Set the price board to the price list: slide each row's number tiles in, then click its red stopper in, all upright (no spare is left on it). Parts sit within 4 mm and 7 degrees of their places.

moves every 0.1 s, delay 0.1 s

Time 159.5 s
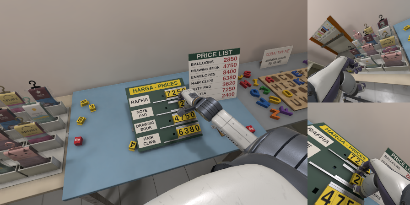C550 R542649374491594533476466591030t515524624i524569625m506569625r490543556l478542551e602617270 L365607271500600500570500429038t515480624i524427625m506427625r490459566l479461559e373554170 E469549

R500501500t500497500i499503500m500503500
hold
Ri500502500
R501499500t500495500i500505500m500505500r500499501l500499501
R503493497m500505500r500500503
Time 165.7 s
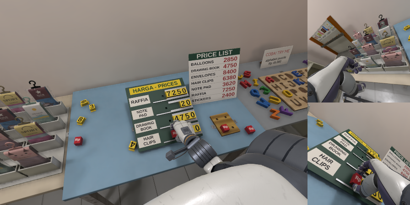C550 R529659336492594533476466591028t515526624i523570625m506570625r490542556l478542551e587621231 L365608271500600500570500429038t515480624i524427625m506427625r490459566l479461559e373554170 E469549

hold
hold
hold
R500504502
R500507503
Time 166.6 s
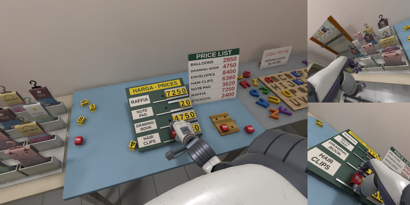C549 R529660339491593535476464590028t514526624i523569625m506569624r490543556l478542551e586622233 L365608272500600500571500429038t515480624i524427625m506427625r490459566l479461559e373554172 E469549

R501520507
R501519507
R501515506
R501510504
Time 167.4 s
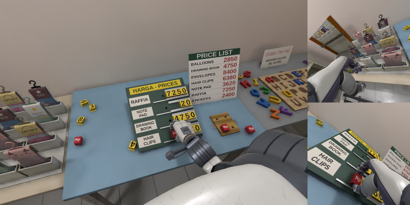C550 R529659337492594533476466591029t515526624i524569625m506569625r490543556l478542551e587621231 L365607271500600500570500429038t515480624i524427625m506427625r490459566l479461559e373554170 E469549

hold
R500499500
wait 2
Rt502518495i499491498m500491497
Rt500501500i500500501m500499500
Rt500498500i500502500m500502500
Rt500496500i500504500m500504500
Rm500504500
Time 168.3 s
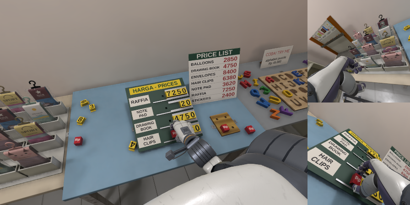C550 R529659337492594533476466591033t515523624i524571625m506571625r490543556l478542551e587621231 L365607271500600500570500429038t515480624i524427625m506427625r490459566l479461559e373554170 E469549

Rm500502500
Rt500498500i500499500r500499502l500499501
Ri500499500m500499500r500498506l500500503
R498496500i499500500r500499504l500499504
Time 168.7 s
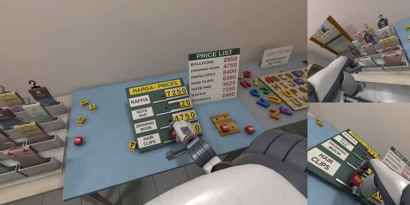C550 R529659337492594533476466591038t515520624i524573625m506574625r490542558l478541552e587621231 L365607271500600500570500429038t515480624i524427625m506427625r490459566l479461559e373554170 E469549

R496487500i500501500r500497504l501497504
R487479508499499500500r500498504l501498505e499507518
R474473519498499499500e490518538
R461473531497498498500
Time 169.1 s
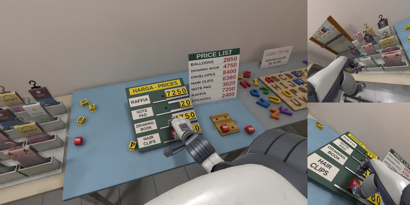C550 R526654339492594533476466591039t514520624i524573625m506573625r490539563l479539557e587623234 L365608271500600500570500429038t515480624i524427625m506427625r490459566l479461559e373554171 E469549

R454475539496496498500r500500502l500500502
R451478543495495497500r500501502
R451480543494494497500
R451481544493494497500
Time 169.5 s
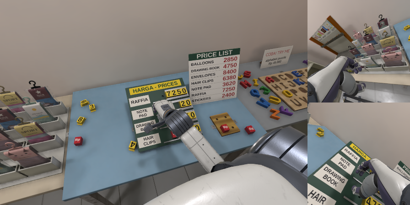C550 R507644354494596526470473591039t514520624i524574625m506573625r490540566l478539560e574633260 L366608271500600500571500429038t515480624i524427625m506427625r490459566l479461559e373554170 E469549

R451483544493494497500
R450484545493493497500
R450485546493493497500
R450485547493493497500e459472563
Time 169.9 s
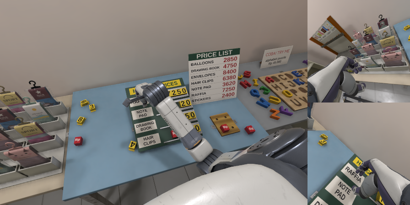C550 R487637372496599515460484590039t514520624i524574625m506573625r490540566l478539560e555632289 L365608271500600500571500429038t515480624i524427625m506427625r490459566l479461559e373554170 E469549

R450487545494494498500e464465559
R450488546494494498500e466458556
R449491546494494499500e463453550
R451494546495495499500e463449544
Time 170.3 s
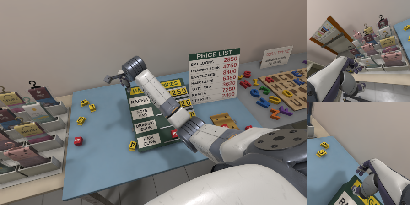C550 R467633391499600505452495587039t515520624i524574625m506573625r490540566l478539560e539618313 L365608271500600500571500429038t515480624i524427625m506427625r490459566l479461559e373554170 E469549

R454500543497497500500e460449533
R464506534498498500500e463459519
R477513520e473475507
R489513509e487491501
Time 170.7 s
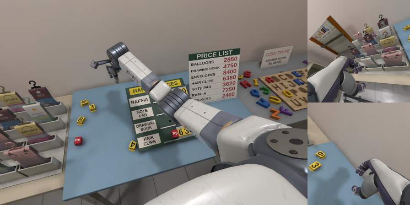C550 R450634407501600499447501585039t515520624i524574625m506573625r490540566l478539560e521596328 L366608271500600500571500429038t515480624i524427625m506427625r490459566l479461559e374554170 E469549

hold
R500503501
hold
hold
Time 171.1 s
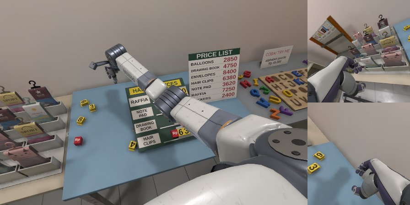C550 R449635408500600500447500585039t515520624i524574625m506573625r490540566l478539560e519595328 L365607271500600500570500429038t515480624i524427625m506427625r490459566l479461559e373554170 E469549

hold
hold
B501503500
B504513500
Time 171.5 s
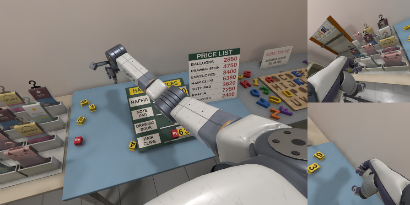C550 R449636408500600500447500585039t515520624i524574625m506573625r490540566l478539560e519595328 L365607271500600500570500429038t515480624i524427625m506427625r490459566l479461559e373554170 E469549

B508527500
B511540499
B513550499
B515556499
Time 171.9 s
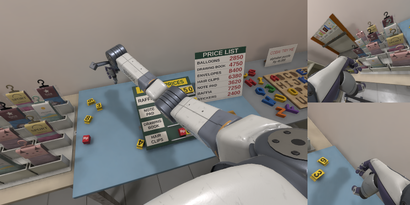C550 R449636408500600500447500585039t515520624i524574625m506573625r490540566l478539560e521595328 L365607271499600500571500429038t515480624i524427625m506427625r490459566l479461559e375554171 E469549

B516558499
B515556499
B514551500
B512541500
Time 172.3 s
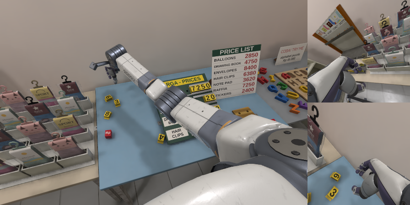C550 R449636408500600500447500585039t515520624i524574625m506573625r490540566l478539560e522595329 L366608271500600500570500429038t515480624i524427625m506427625r490459566l479461559e376554171 E469549

B508529500
R503500501 B504516499
hold
hold
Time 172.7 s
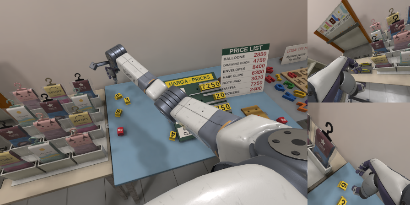C550 R450636408501600500448500585039t515520624i524574625m506573625r490540566l478539560e521595328 L366608271500600500570500429038t515480624i524427625m506427625r490459566l479461559e375554171 E469549

hold
hold
hold
hold
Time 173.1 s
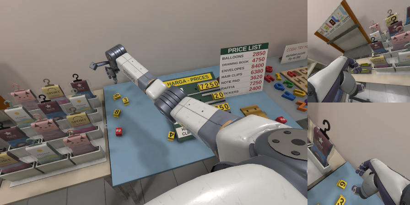C550 R449636408500600500447500585039t515520624i524574625m506573625r490540566l478539560e519595328 L365607271500600500571500429038t515480624i524427625m506427625r490459566l479461559e373554170 E469549

hold
hold
L501500500
R500505500e500505500 L500505500e500505500
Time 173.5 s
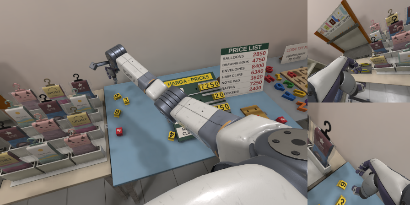C550 R449636408500600500447500585039t515520624i524574625m506573625r490540566l478539560e519595328 L365607271500600500570500429038t515480624i524427625m506427625r490459566l479461559e373554170 E469549

R499513500e500513500 L499514500e500514500
R499522500e500521500 L499522500e500521500
R500526500e500524500 L500526500e500523500
R500526500e500524499 L500526500e500523500
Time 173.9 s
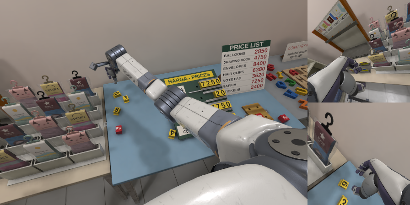C550 R449636408500600500447500585039t515520624i524574625m506573625r490540566l478539560e519596328 L365608271500600500570500429038t515480624i524427625m506427625r490459566l479461559e373554170 E469549

R500522500e500522500 L500522500e500522500
R500515500e500519501 L500515500e500520500
hold
hold
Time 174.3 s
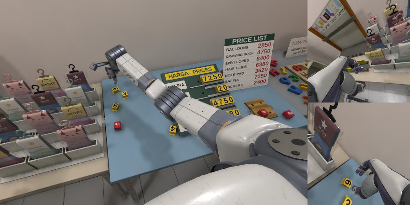C550 R449636408500600500447500585039t515520624i524574625m506573625r490540566l478539560e519595328 L365608271500600500570500429038t515480624i524427625m506427625r490459566l479461559e373553170 E469549

hold
hold
hold
R499498500i500501500m500501500
hold
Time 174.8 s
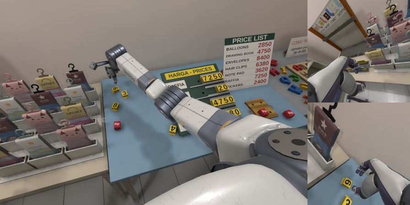C550 R449635408500600500447500585039t515520624i524574625m506573625r490540566l478539560e519595328 L365607271500600500571500429038t515480624i524427625m506427625r490459566l479461559e373554170 E469549

R499511499
R499527499
R499531499
R499522501
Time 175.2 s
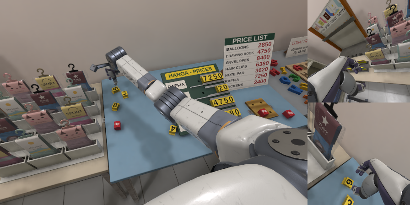C550 R449640408500600500447500585040t515520624i524574625m506574625r490540566l478539560e519596327 L365607271500600500570500429038t515480624i524427625m506427625r490459566l479461559e373554171 E469549

R499511500
hold
R500500499
hold
